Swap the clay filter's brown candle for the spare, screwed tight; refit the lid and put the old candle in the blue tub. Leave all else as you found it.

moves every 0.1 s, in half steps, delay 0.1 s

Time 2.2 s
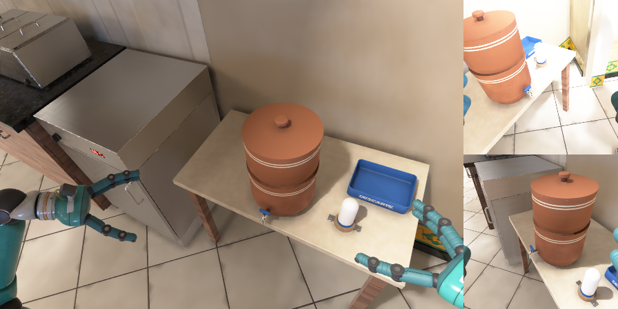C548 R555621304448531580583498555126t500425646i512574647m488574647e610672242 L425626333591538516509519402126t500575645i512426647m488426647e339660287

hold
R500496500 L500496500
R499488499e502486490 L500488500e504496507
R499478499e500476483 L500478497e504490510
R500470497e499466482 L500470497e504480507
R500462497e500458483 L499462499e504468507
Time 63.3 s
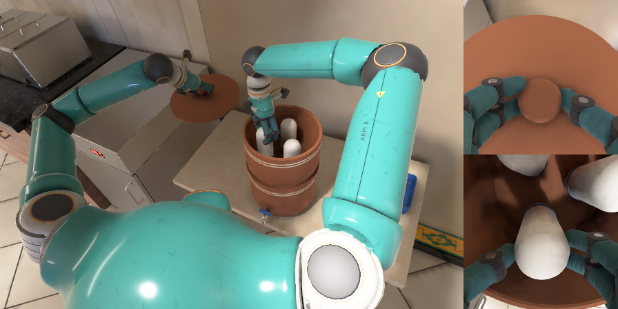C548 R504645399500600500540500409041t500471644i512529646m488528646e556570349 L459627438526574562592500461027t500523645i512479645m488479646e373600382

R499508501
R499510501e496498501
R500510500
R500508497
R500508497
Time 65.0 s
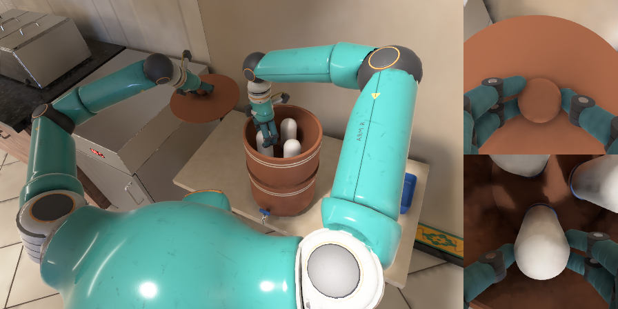C548 R504650400500600499531499405041t500471644i512529646m488528646e555572350 L459627438526574562592500461027t500523645i512479645m488479646e373600382

R501500501501598499500
R503500500501610499500e489480497
R503502500503612500500
R503502497503614497500e487474495
R503500497503614497500
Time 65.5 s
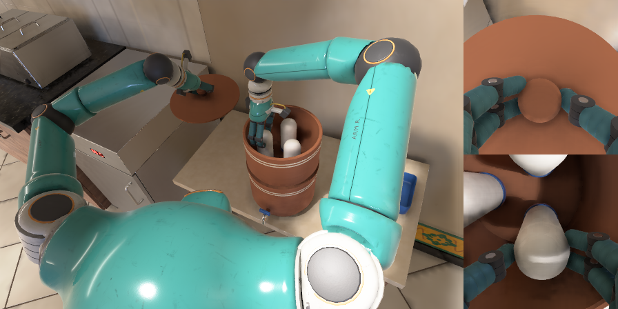C548 R504650400499600499440499420041t500471644i512529646m488528646e553568349 L459627438526574562592500461027t500523645i512479645m488479646e373600382

R503502497501614499500e485476495
R504502496501612499500
R502502496502612496500e477474497
R502502496500614494500
R500502494499614496500e472472496
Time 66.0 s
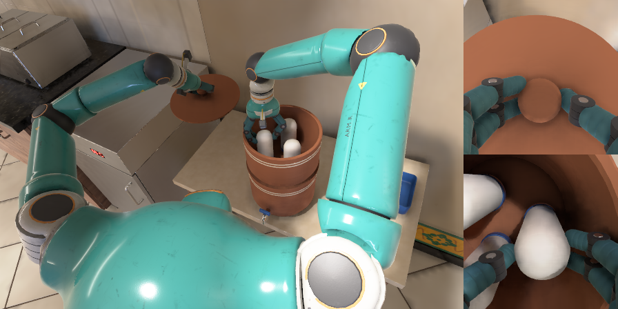C548 R505650400498600500401498515040t500471644i512529646m488528646e550562348 L459628438526574562592500461027t500523645i512479645m488479646e373600382

R500502494499614496500
R500502494497614494500e462472498
R500502494499614496500
R499502493499612496500
R500502494499610496500e479490501
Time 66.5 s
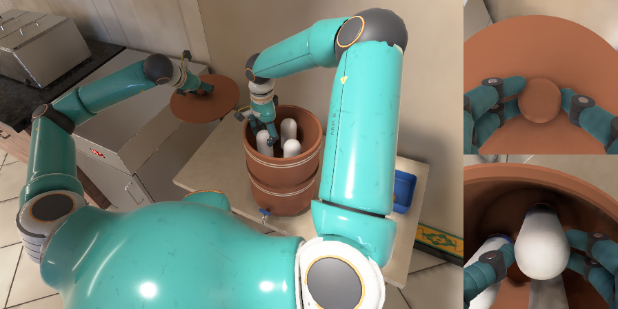C548 R504650400499600501466499594041t500471644i512529646m488528646e543555346 L459628438526574562592500461027t500523645i512479645m488479646e373600382

R499502496497608497500e490498501
R499502496499608499500e496504504
R499502496499608499500e498506504
R497502497499606499500e498506504
R497502497499606499500e498506504
